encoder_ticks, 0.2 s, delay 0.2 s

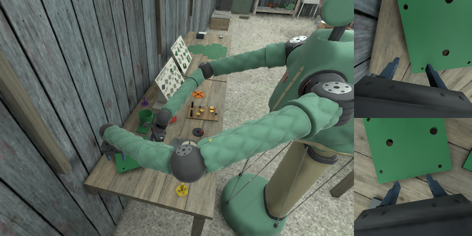R joints 66 13 -91 86 53 -67 43, 797 178 59, 28 20 -94, 58 -82 0, 70. L joints 78 37 -99 65 87 -71 -48, 955 343 76, 0 2 -100, -98 -21 0, 70. Torso joints 810. Base. Camera 484 890 944, 17 -73 -66, -97 -24 2
2800,2200,1017,3025,2649,1288,2534,70,2935,2466,919,2788,3034,1239,1501,70,810,0,0,2048

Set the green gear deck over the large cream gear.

2800,2200,1017,3024,2648,1289,2534,70,2922,2446,949,2737,3056,1234,1119,70,811,0,0,2048
